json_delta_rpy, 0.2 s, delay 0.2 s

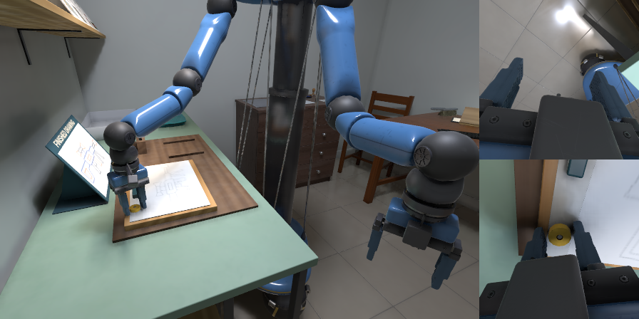R 627 -103 49, 0 0 -100, -99 17 0, 39. L 467 553 115, 0 0 -100, 0 -100 0, 94. Base. Camera 922 507 481, -73 -54 -41, -60 80 1

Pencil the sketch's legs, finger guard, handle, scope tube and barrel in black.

{"right": {"position": {"x": -0.4, "y": -0.1, "z": 2.3}}, "left": {"position": {"x": 0.2, "y": 0.1, "z": 2.2}}}
